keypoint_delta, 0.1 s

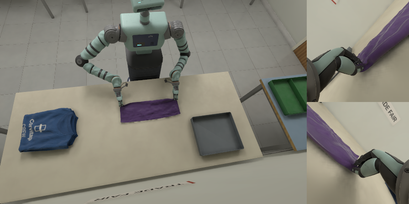R -189 1176 481, 6 92 -39, 15 -40 -91, 0, tips 14 36 103, 19 47 104, 3 49 104. L 257 1175 550, 6 92 -39, -14 40 91, 0, tips 14 -36 103, 18 -48 105, 4 -48 104. Base. Camera 1202, 6 92 40, 100 -6 0

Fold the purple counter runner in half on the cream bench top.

R499504505499503507499504507t500516493i499489495m501495498 L500504506497502507497504507t501484493i499513495m500504498 B500500500
